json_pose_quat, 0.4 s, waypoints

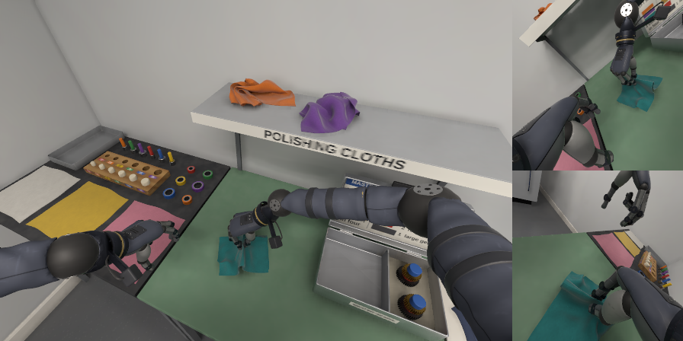R 494 48 65, 0 5 -100, 0 100 5, 0, tips 15 34 125, 24 48 125, 7 49 127, -10 41 57, -22 41 51. L 415 243 173, 8 -5 -100, -90 43 -9, 70, tips 15 -4 125, 24 -90 125, 6 -89 125, -10 -40 66, -21 -39 60. Head 0 43. Camera 133 1 721, 73 0 -68, 0 -100 0
{"right": {"position": [0.494, 0.048, 0.065], "rotation": [0.000, -0.002, 1.000, 0.027], "gripper": 0.000, "thumb": [0.015, 0.034, 0.125], "index": [0.024, 0.048, 0.125], "middle": [0.007, 0.049, 0.127], "ring": [-0.010, 0.041, 0.057], "little": [-0.022, 0.041, 0.051]}, "left": {"position": [0.415, 0.243, 0.173], "rotation": [0.020, -0.531, 0.846, -0.041], "gripper": 0.070, "thumb": [0.015, -0.004, 0.125], "index": [0.024, -0.090, 0.125], "middle": [0.006, -0.089, 0.125], "ring": [-0.010, -0.040, 0.066], "little": [-0.021, -0.039, 0.060]}, "head": [0.000, 0.750]}

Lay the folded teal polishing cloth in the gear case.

{"right": {"position": [0.494, 0.042, 0.115], "rotation": [0.001, 0.023, 1.000, 0.006], "thumb": [0.019, 0.065, 0.111], "index": [0.019, 0.033, 0.118], "middle": [0.004, 0.034, 0.117], "ring": [-0.010, 0.043, 0.056], "little": [-0.021, 0.041, 0.051]}, "left": {"thumb": [0.015, -0.004, 0.124], "index": [0.024, -0.090, 0.126], "ring": [-0.010, -0.040, 0.065]}}
